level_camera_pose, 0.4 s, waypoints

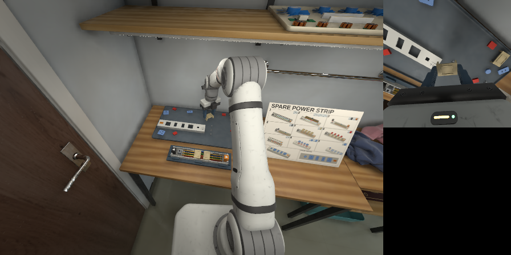R 106 620 668, 0 100 0, 88 0 48, 50. Base. Camera 726, 0 74 67, 100 0 0
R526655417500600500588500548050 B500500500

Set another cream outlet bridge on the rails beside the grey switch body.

R511655387500600499557500582040
